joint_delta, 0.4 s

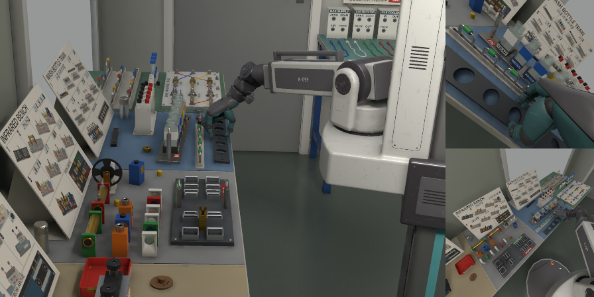R joints 40 77 19 32 -58 -70, 522 -277 21, -2 -7 -100, 96 29 -4, 37, tips 15 22 121, 24 74 123, 6 74 122, -8 28 68, -16 30 59. Torso joints 639. Base. Camera -21 1790 849, 23 -90 -38, -96 -26 3

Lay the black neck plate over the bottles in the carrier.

R493573492460438563484t501514497i499492499m500491499r500500497l500500499 B500500500
